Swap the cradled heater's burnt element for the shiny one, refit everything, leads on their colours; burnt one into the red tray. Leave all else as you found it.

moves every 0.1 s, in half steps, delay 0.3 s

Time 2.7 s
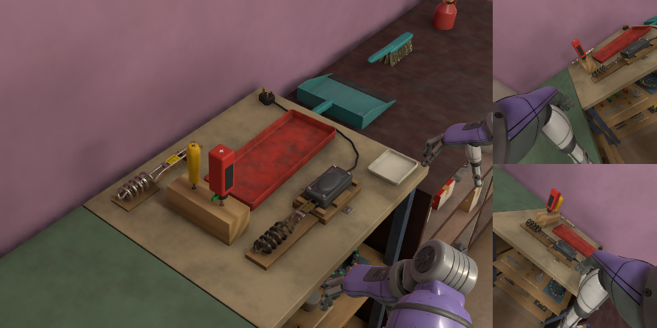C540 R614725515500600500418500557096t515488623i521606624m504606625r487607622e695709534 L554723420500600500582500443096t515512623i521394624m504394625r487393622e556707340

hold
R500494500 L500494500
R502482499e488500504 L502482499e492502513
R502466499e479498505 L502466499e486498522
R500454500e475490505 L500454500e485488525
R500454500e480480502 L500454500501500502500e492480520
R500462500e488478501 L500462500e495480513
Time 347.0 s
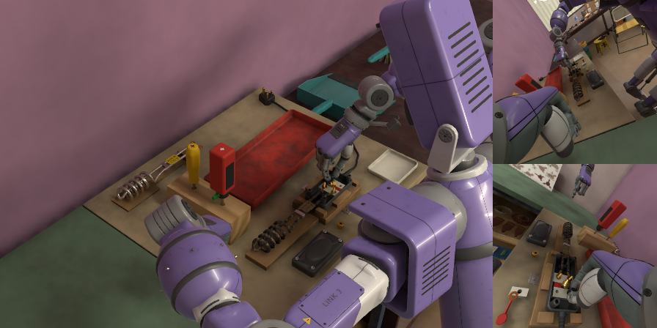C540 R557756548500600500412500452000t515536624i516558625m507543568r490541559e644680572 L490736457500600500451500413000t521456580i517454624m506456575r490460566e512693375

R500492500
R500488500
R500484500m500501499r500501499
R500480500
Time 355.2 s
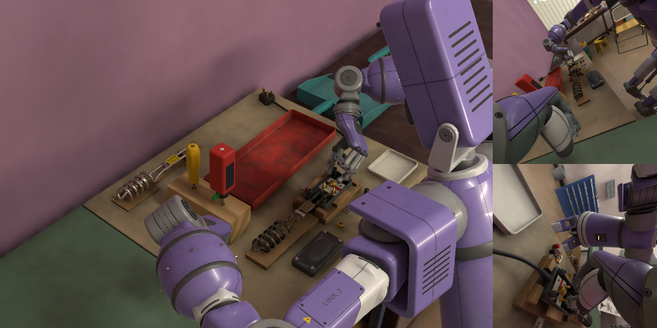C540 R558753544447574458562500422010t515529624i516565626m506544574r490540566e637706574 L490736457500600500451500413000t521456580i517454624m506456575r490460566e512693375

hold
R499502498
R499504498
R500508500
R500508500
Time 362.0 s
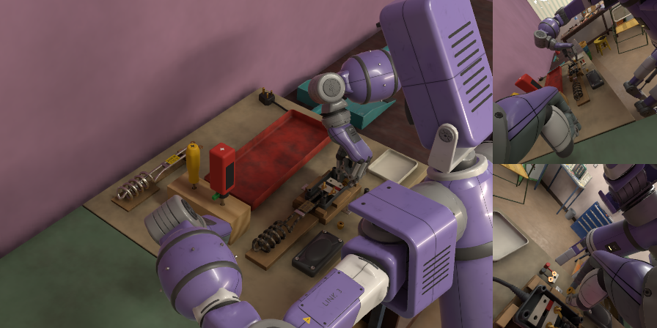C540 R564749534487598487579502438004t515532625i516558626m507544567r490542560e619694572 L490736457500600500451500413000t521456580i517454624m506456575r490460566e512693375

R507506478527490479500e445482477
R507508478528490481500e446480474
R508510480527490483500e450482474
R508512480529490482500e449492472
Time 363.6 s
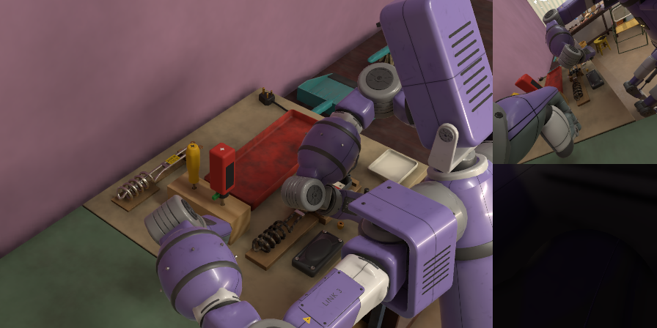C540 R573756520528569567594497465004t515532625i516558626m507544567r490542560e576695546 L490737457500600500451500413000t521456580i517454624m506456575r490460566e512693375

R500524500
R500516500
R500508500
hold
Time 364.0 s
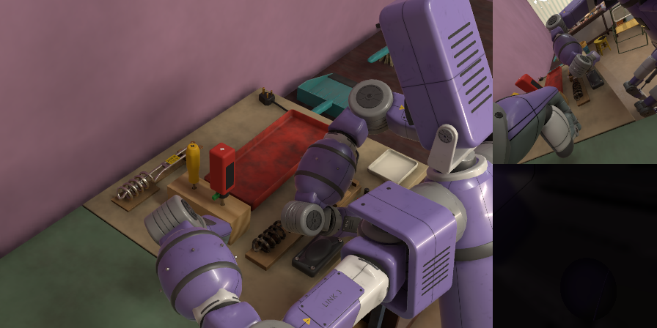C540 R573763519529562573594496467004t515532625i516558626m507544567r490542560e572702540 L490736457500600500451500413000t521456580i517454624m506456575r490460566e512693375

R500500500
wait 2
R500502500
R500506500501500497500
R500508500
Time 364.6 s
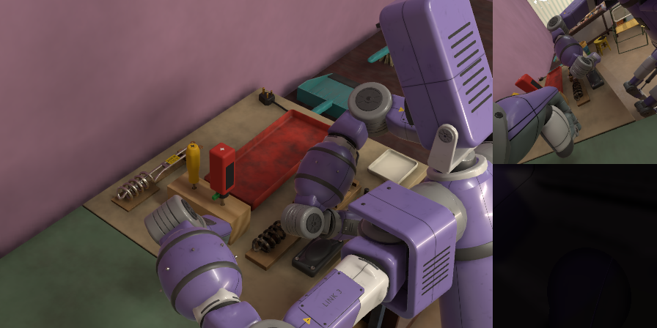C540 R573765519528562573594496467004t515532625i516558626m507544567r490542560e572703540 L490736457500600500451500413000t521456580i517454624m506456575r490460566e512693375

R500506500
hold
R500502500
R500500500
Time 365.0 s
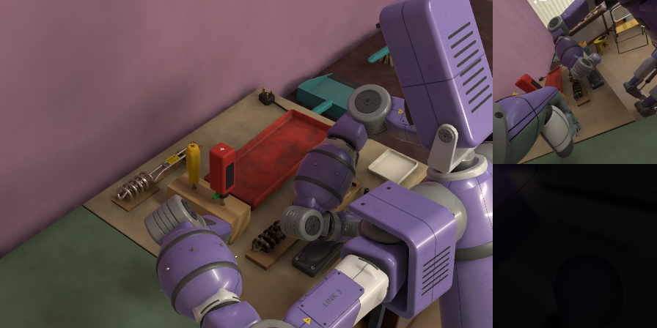C540 R573766519529561573594495467004t515532625i516558626m507544567r490542560e572704539 L490736457500600500451500413000t521456580i517454624m506456575r490460566e512693375

hold
hold
hold
hold
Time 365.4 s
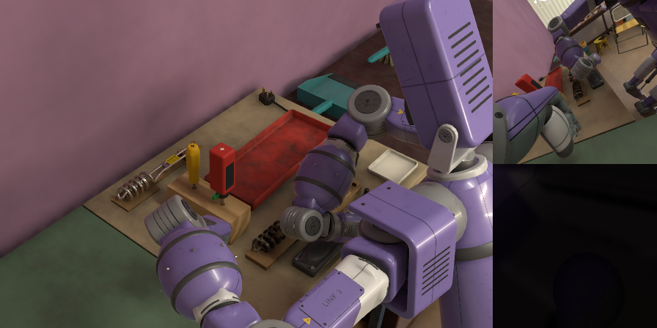C540 R573766519529561573594495467004t516532625i516558626m507544567r490542560e572704539 L490736457500600500451500413000t521456580i517454624m506456575r490460566e512693375

hold
Rt500504499i500497499m500500501
Rt500501500i500499500m500500501
Rt500499500i500501500m500500499
Rt500498500i500501500m500500499
Rt500497500i500502500
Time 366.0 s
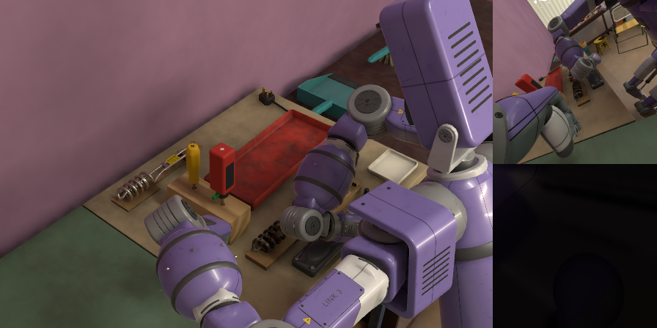C540 R573766519529561573594495467004t516532625i516558626m507544567r490542560e572704539 L490736457500600500451500413000t521456580i517454624m506456575r490460566e512693375

Rt500497500i500503500
Rt500493500i500508500m500500502r500499502
Rt499490499i499509499r500499504
Rt499491499r500499505
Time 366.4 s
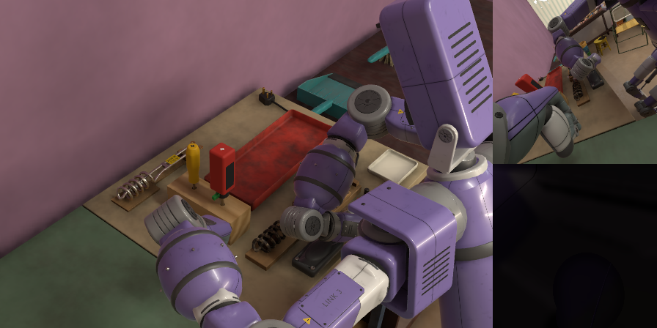C540 R573766519529561573594495467007t516530625i516560626m507544567r490542560e572704539 L490736457500600500451500413000t521456580i517454624m506456575r490460566e512693375

Rt499493499m500500502
Rm500500502r500500502
Rt499499499r500500501
Rt499500500m500500502
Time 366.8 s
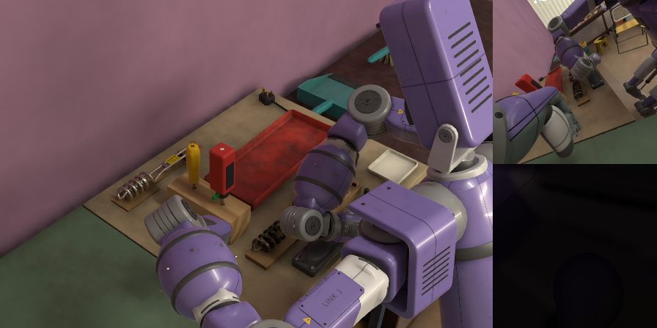C540 R573766519529561573594495467020t516521624i515569625m507544569r490541564e572704539 L490736457500600500451500413000t521456580i517454624m506456575r490460566e512693375

Rt499501500m500500502
Rt499502500r500500501
Rt499503500m499500502
Rm499500502
Rt499503501
R500498500
R500494500t499502501m500500501
R500488500
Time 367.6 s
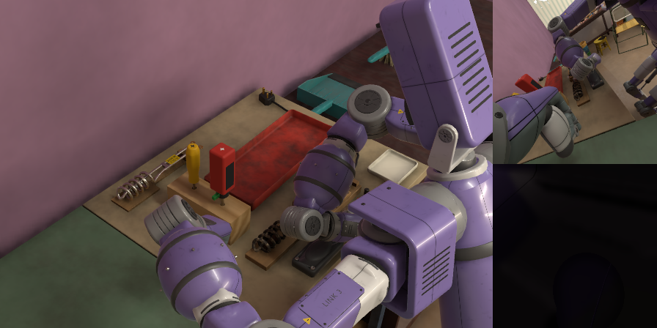C540 R573766519529561573594495467020t515521624i515570625m506543573r490541566e572704539 L490736457500600500451500413000t521456580i517454624m506456575r490460566e512693375

R500482500t500502500
R501476502
R499466503498502501500e501468504
R498462501495508506500e511466516
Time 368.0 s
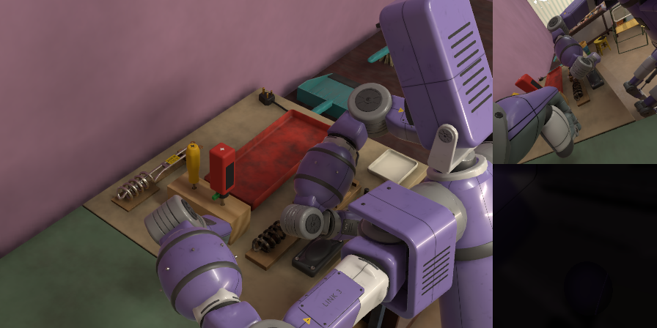C540 R573764519529561573594495467018t514523625i515570625m506543574r490541566e572703540 L490736457500600500451500413000t521456580i517454624m506456575r490460566e512693375

R494472502489520515500e532488539
R492482506483532524500e550510558
R493486507479540529500e556488561
R493486507477544533500e557458555
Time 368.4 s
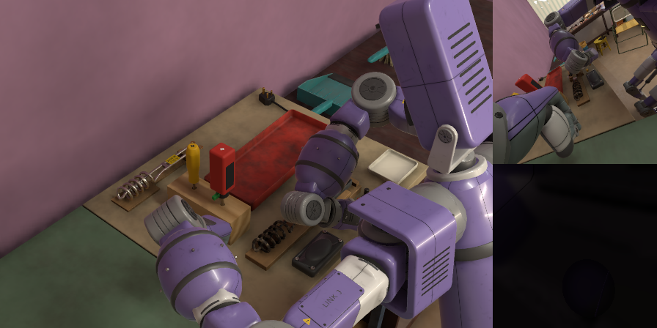C540 R573757519530565570593497463017t515524625i515570625m506543574r490541566e573698542 L490736457500600500451500413000t521456580i517454624m506456575r490460566e512693375

R490484507475544534500e562456552
R490486507474542533500
R491486508474544533500
R494488509475544534500
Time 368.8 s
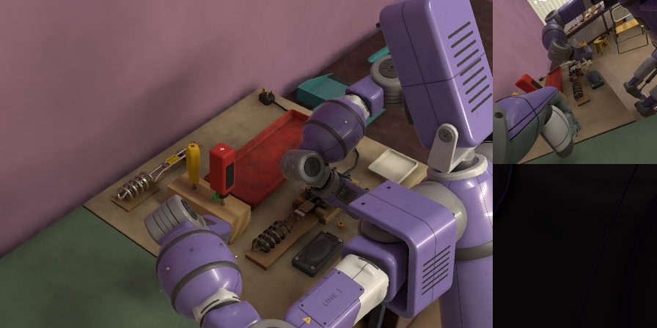C540 R571755519531582549577508437017t515524625i515570625m506543574r490541566e584694554 L490737457500600500451500413000t521456580i517454624m506456575r490460566e512693375

R496488508477544533500
R496488505476542531500
R496490505478538528500
R496492505481532525500
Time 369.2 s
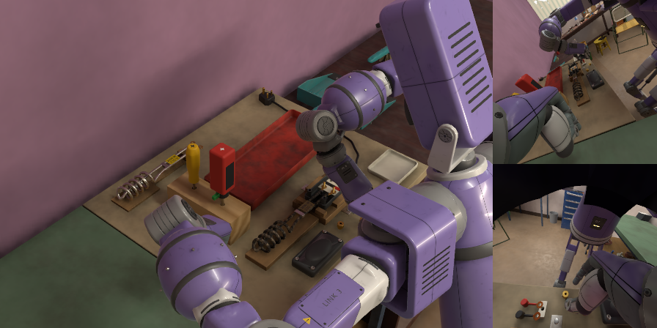C540 R569752520520595522550510414017t515524625i515570625m506543574r490541566e601692566 L490736457500600500451500413000t521456580i517454624m506456575r490460566e512693375

R498494504486524519500
R499496503489516512500
R498498501495508506500
hold
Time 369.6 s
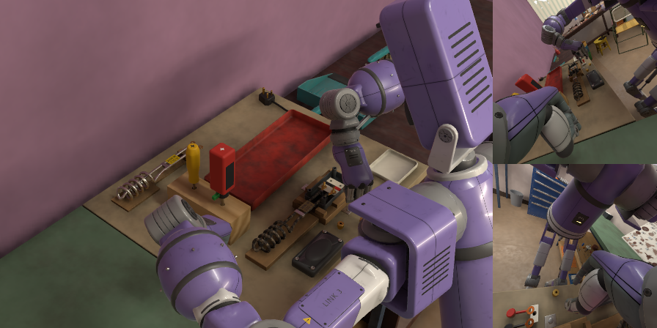C540 R568750520504600504524503403017t515524625i515570625m506543574r490541566e620696573 L490736457500600500451500413000t521456580i517454624m506456575r490460566e512693375

hold
hold
R487490492500510500500t500495500i500504500
R470478482500522500500t500490500i500509500
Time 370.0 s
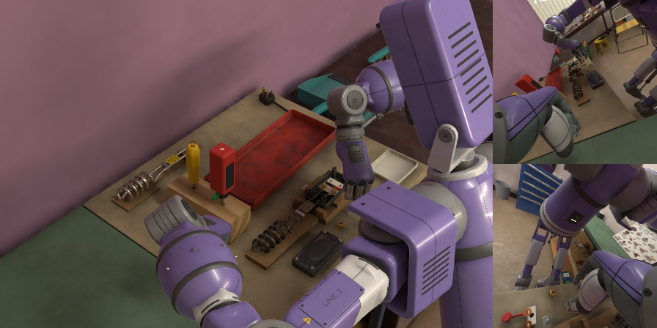C540 R567750520500600500519500402017t515524625i515570625m506543574r490541566e625697574 L490736457500600500451500413000t521456580i517454624m506456575r490460566e512693375

R453468471499534503500t501485500i500514500
R441466463502542506500t501482500i500517500
R429476454504548517500t500481500i500518500e473466492
R419488446509552528500t500481499i500518499
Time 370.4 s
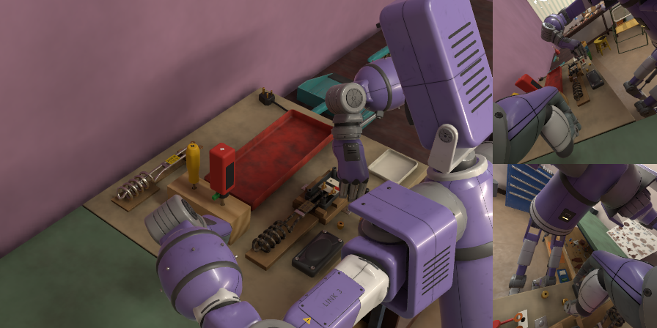C540 R563747517500600500508500400026t515518625i515576625m506543574r490541566e623696573 L490736457500600500451500413000t521456580i517454624m506456575r490460566e512693375

R418498445511550534500
R418502445511548536500
R425504447512544535500i500502500
R434504451510538532500
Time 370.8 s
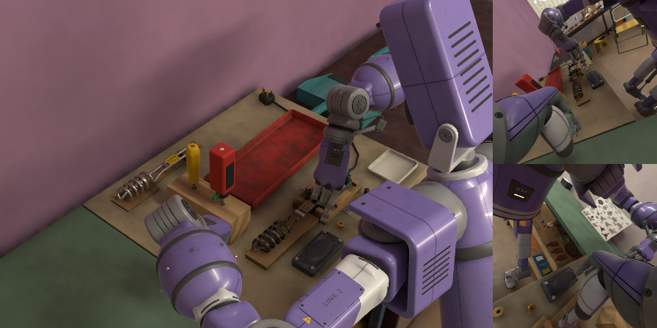C540 R547742507487599507472503404060t515495625i515598625m506543574r490541566e617690572 L490736457500600500451500413000t521456580i517454624m506456575r490460566e512693375

R448502460505530525500
R463502475504522519500
R479500488504512512500
R494500495
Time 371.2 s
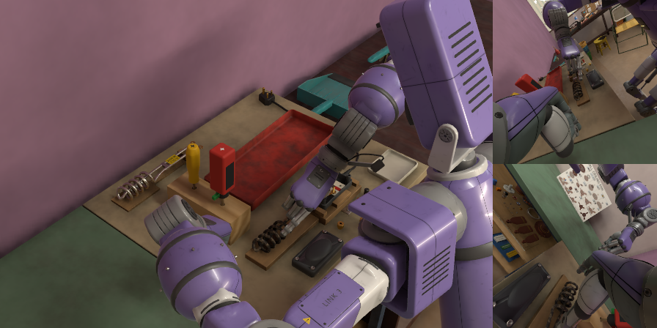C540 R531743496468593521444500417066t515491624i515602625m506543574r490541566e604682566 L490736457500600500451500413000t521456580i517454624m506456575r490460566e512693375

hold
hold
hold
hold
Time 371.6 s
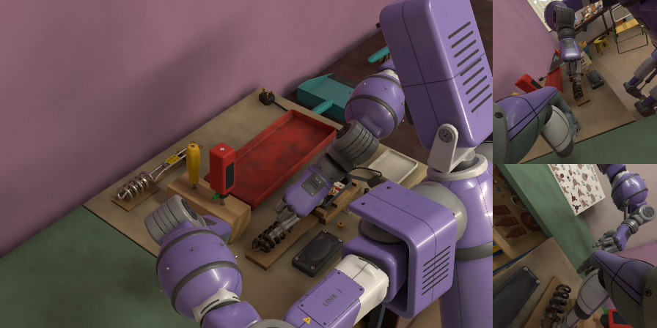C540 R527743494464590525438497422066t515491624i515602625m506543574r490541566e598685563 L490736457500600500451500413000t521456580i517454624m506456575r490460566e512693375

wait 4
R493506505493500490500
R486512512486502483500
R481514515481502479500
R480516516479502476500e495496496 Le500502500
R479516515479502476500
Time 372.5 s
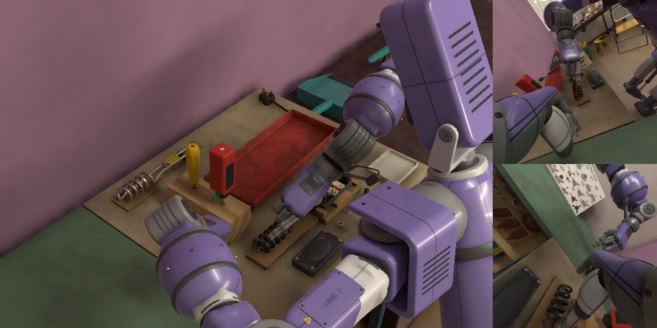C540 R527744495468592522438497422066t515491624i515602625m506543574r490541566e598685563 L490736457500600500451500413000t521456580i517454624m506456575r490460566e512693375

R479516515479502476500
R481522515479500476500
R483528514481500479500
R488534508489500488500
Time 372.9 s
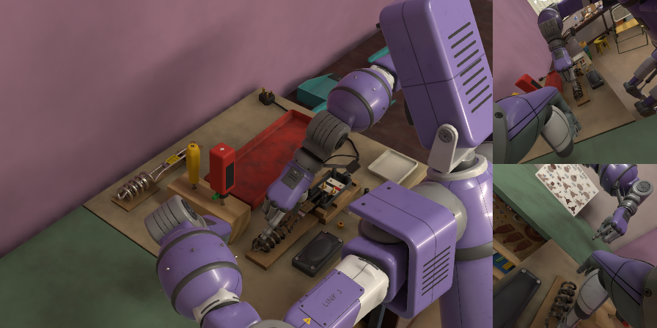C540 R523747497485599508436497423066t515491624i515602625m506543574r490541566e598685563 L490736457500600500451500413000t521456580i517454624m506456575r490460566e512693375

R496538501497500495500
R501526497
hold
hold
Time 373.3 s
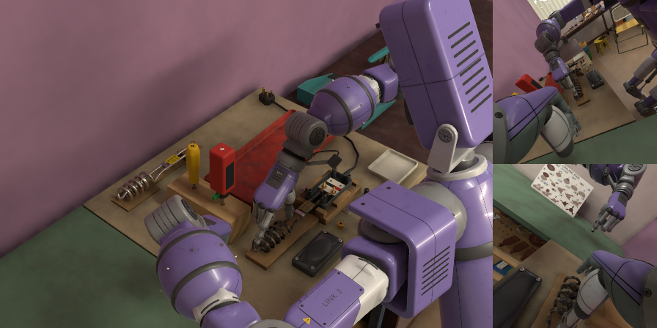C540 R520754499498600497436497424066t515491624i515602625m506543574r490541566e595694562 L490736457500600500451500413000t521456580i517454624m506456575r490460566e512693375

hold
Rt500507501i500493501
hold
Rt500506500i500494500
Rt500503500i500496500
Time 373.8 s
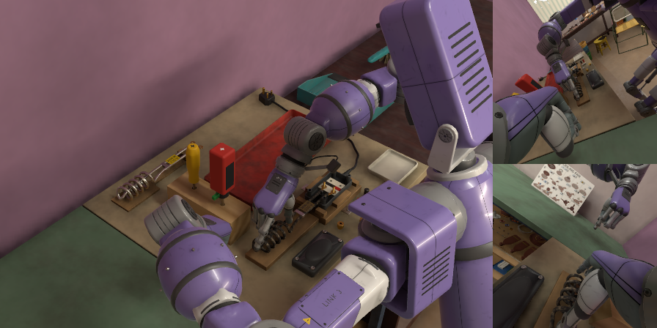C540 R520756499498600497435497424066t515491624i515602625m506543574r490541566e595696562 L490736457500600500451500413000t521456580i517454624m506456575r490460566e512693375

Rt500503500i500496500
Rt500504500i500495500
Rt500504500i500501500
Rt500504500i500501500
Rt500501500
Rt500507500i500490500m500500499r500500499
Rt500515500i501482500m500500497r500500497
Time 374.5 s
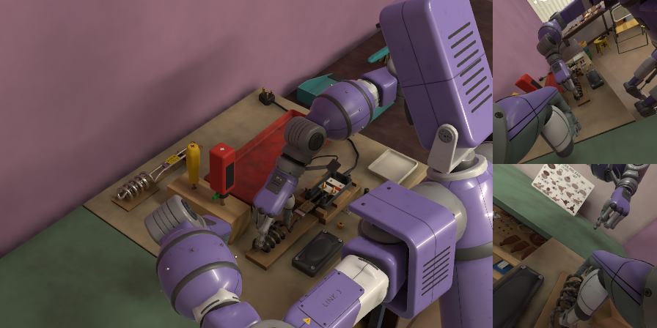C540 R520756499498600497435497424051t515502625i515593625m506543574r490541566e595696562 L490736457500600500451500413000t521456580i517454624m506456575r490460566e512693375

Rt501522499i502476499
Rm500500497r500500497
Rt502524499i501476499m500500497r500500497
Rm500500497
Rm500500497r500500497
Rt502522499m500500497r500501497
hold
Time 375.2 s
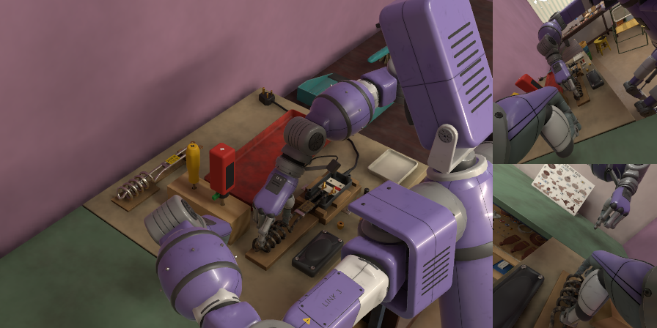C540 R520756499498600497436497424046t515505625i516590625m506543570r490541562e594697562 L490736457500600500451500413000t521456580i517454624m506456575r490460566e512693375

R500500500m501500497r500501497
Re500492500
hold
Rm500501498r500501499
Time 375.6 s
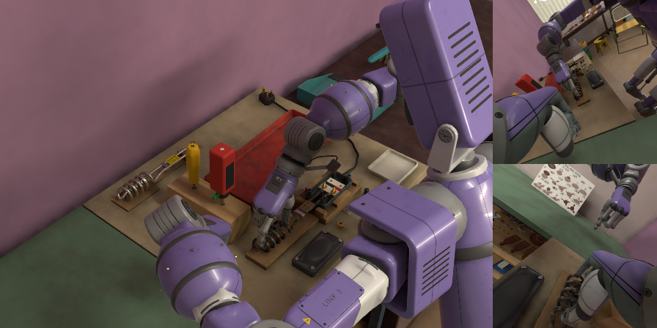C540 R520756499498600498436497424046t515505625i515590625m506543567r490541559e594696562 L490736457500600500451500413000t521456580i517454624m506456575r490460566e512693375

hold
hold
hold
hold
R500498500t503522499
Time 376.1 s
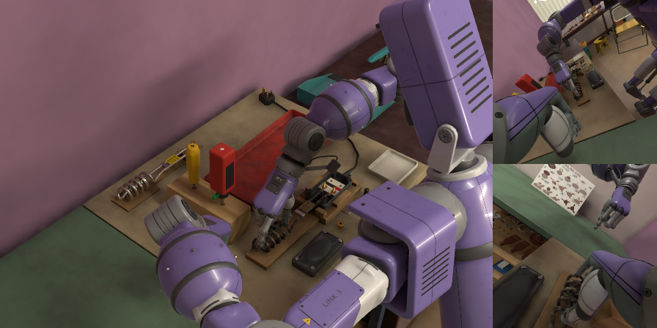C540 R520756499498600498436497424046t515505625i515589625m507544563r490543556e594696562 L490736457500600500451500413000t521456580i517454624m506456575r490460566e512693375

R500496500
R500494500
R500490500
R500488500
R500486500
R500486500
R500488500
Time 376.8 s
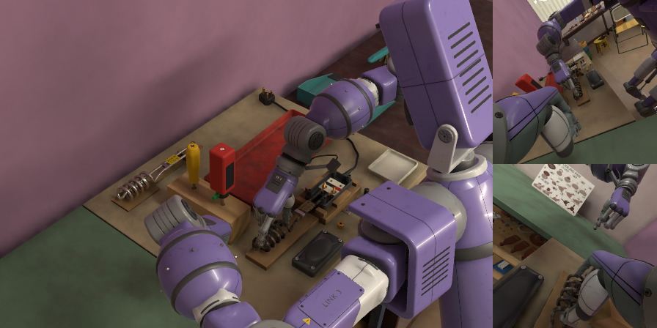C540 R520755499498600497436497424047t515505625i515589625m507544563r490543556e594695562 L490736457500600500451500413000t521456580i517454624m506456575r490460566e512693375

R500486500
R500486500
R502486499502502499500
R502486499
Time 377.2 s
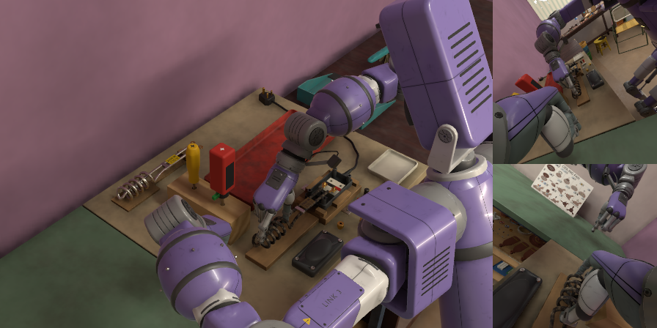C540 R520753499498600497436497424047t515505625i515589625m507544563r490543556e595694562 L490736457500600500451500413000t521456580i517454624m506456575r490460566e512693375

R500486500
R500486500
R500488500
R500488500
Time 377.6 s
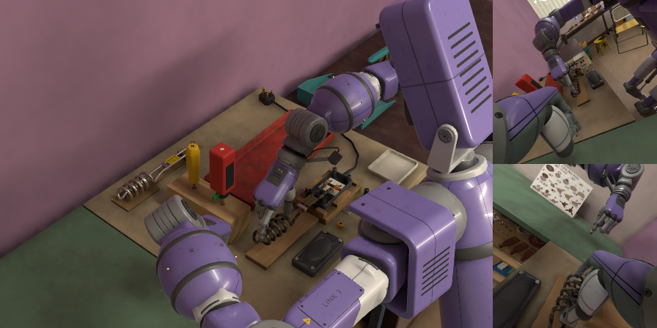C540 R520750499498600498435497424047t517505625i515589625m507544563r490543556e595692562 L490736457500600500451500413000t521456580i517454624m506456575r490460566e512693375

R500488500
R500486500
R500486500
R500486500
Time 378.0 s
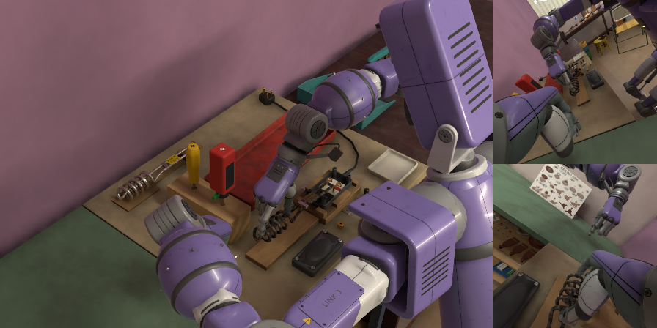C540 R520748499498600498435497424047t517505625i515589625m507544563r490543556e595691562 L490736457500600500451500413000t521456580i517454624m506456575r490460566e512693375

R500488500
R500490500t499523498
hold
hold
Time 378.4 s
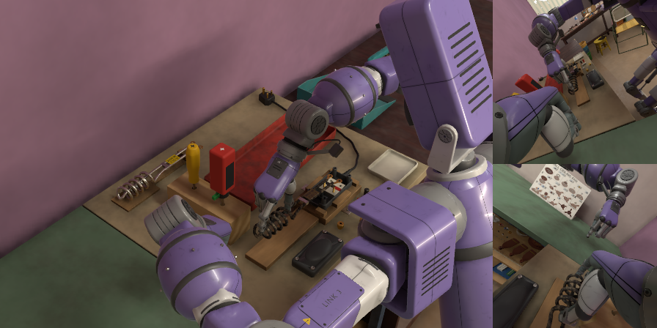C540 R520745499498600498435497424047t517505625i515589625m507544563r490543556e595690562 L490736457500600500451500413000t521456580i517454624m506456575r490460566e512693375

hold
Lt500499504i499494502
Lt499504522i498477505
Lt497524540i497458503
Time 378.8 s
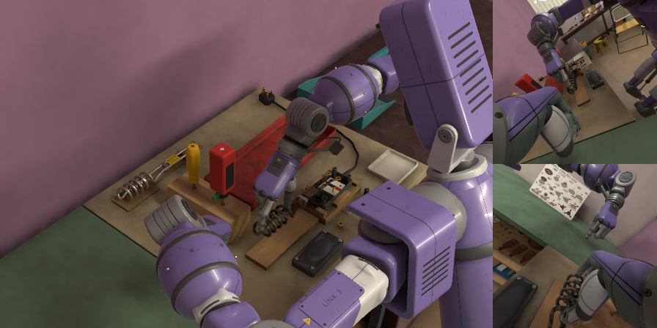C540 R520744499498600498435497424046t516505625i515589625m507544563r490543556e595690562 L490736457500600500451500413000t521456580i517454624m506456575r490460566e512693375

Lt495548538i499450498
Lt496552521i500461495
Lt497535505
Lt499516498
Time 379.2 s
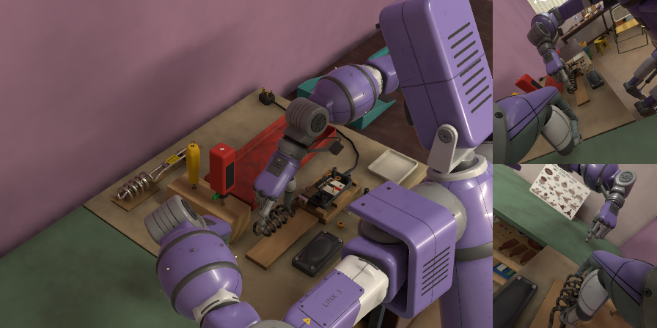C540 R520744499498600498435497424046t515505624i515589625m507544563r490543556e595690562 L490736457500600500451500413010t519466611i515426629m506456575r490460566e512693375

hold
hold
Lt500501500
Lt500497501i500499500
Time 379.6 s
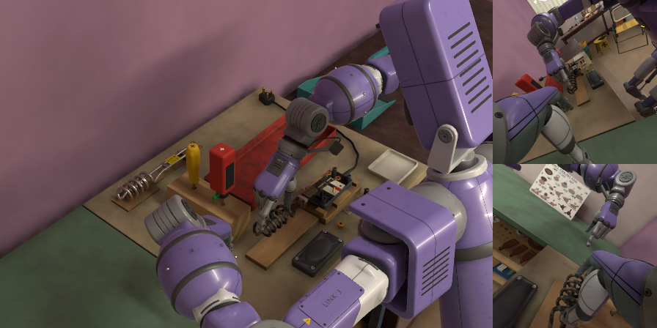C540 R520744499498600498435497424046t515505624i515589625m507544563r490543556e595690562 L490736457500600500451500413068t515511623i515399625m506456575r490460566e512693375

R505498514 L490500510501500502500
R512496535e524498513 L475498524503502505500
R518494561e543506524 L458496541507504510500
R523494579e553510527 L444496556507506514500
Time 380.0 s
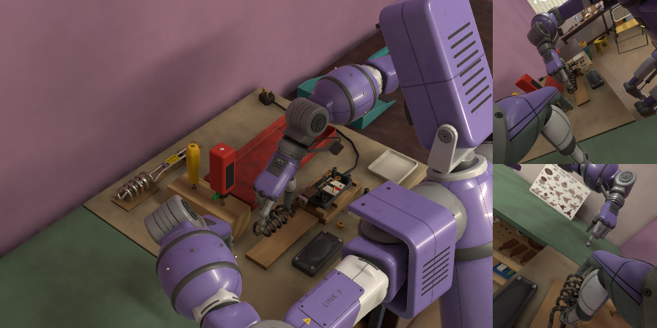C540 R520744499498600498435497424046t515505624i515589625m507544563r490543556e595690562 L490736457500600500451500413068t515511623i515399625m506456575r490460566e512693375

R527494588e557512526 L435494564509506516500
R524492595500498500500e555514523 L426494573510506518500
R510498595e531518513 L423494575510506518500
R488502591497496499500e508522504 L425494574511506519500
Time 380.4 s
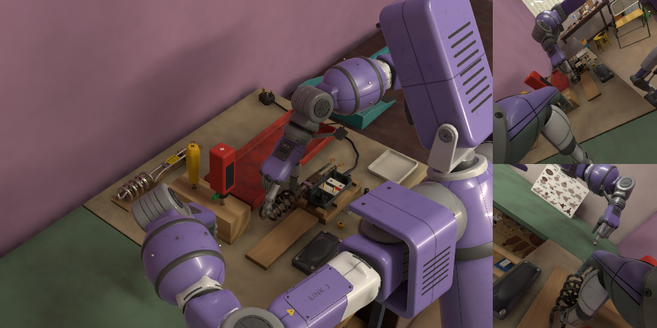C540 R524743513498600498435497424046t515505624i515589625m507544563r490543556e603691567 L480736467492600504448500414066t515509624i515398625m506456575r490460566e506695381

R473504591497496499500e488520496 L427498577511506519500
R468508590497494499500e469520490 L431504579509506516500
R465508590497494499500e457516483 L434506584509506516500
R464512588497494499500e452516477 L438510586509506516500
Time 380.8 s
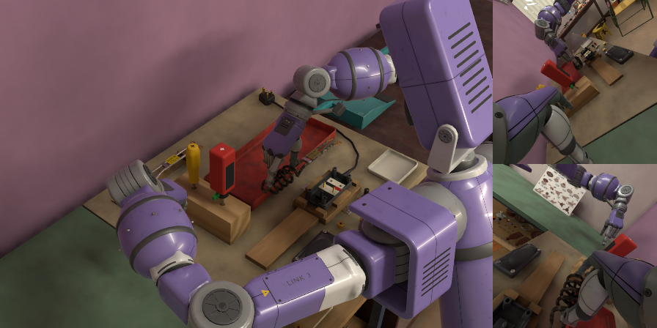C540 R524743534498600496437495423046t515505624i515589625m507544563r490543556e611696570 L462735483480597512445499417066t515509624i515398625m506456575r490460566e495698396

R465520583e442514472 L439512588509504513500
R471534574500496500500e437518466 L441514587509504513500
R482544549e453522471 L456516591506504513500
R494550519e478524486 L479522597505504511500
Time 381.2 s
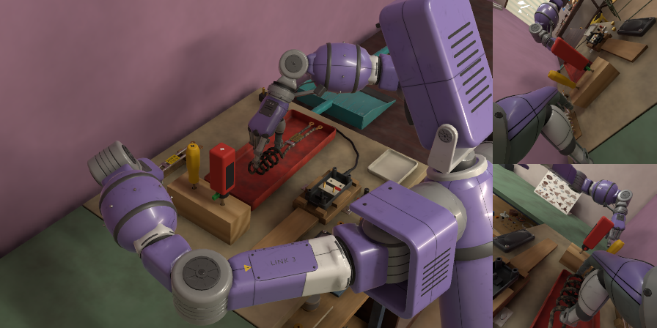C540 R516746553498600492440493420046t515505624i515589625m507544563r490543556e603700567 L448736501471594519441498419066t515509624i515398625m506456575r490460566e487700414

R498542504e494518495 L508528592
R500528500 L528532583
R500512500 L532528568
L528520551
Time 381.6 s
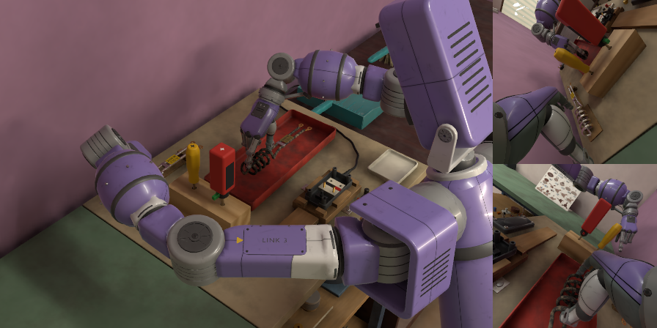C540 R513756561499600492441492419046t515505624i515589625m507544563r490543556e593705561 L440740522465591524438497421066t515509624i515398625m506456575r490460566e484702435

L518512529501500502500
hold
hold
L500500500
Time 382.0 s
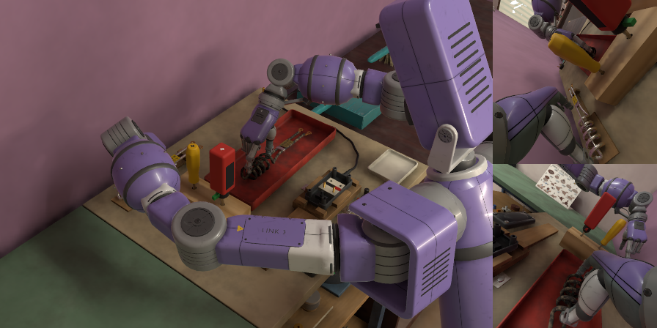C540 R513758561498600492441493419046t515505624i515589625m507544563r490543556e593707560 L446745535464590524438497421066t515509624i515398625m506456575r490460566e485705445

hold
R500500500
R500502500500500500500t502522499
R500504500
R500498500
